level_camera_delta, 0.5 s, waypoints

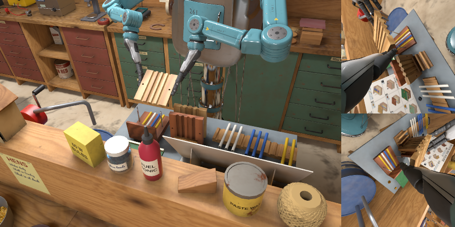R -244 579 985, -69 69 -23, 66 46 -60, 28, tips 55 104 74, 27 143 97, 5 151 103. L 73 589 870, 44 81 -38, 90 -42 15, 29, tips 55 -104 74, 28 -143 97, 5 -154 101. Base. Camera 835, -4 64 77, 100 6 0

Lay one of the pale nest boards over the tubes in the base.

R467548505481498505505t500500500i500500499m500512487 L454553509464503517506t500500500i503493490m500494491 B499500500
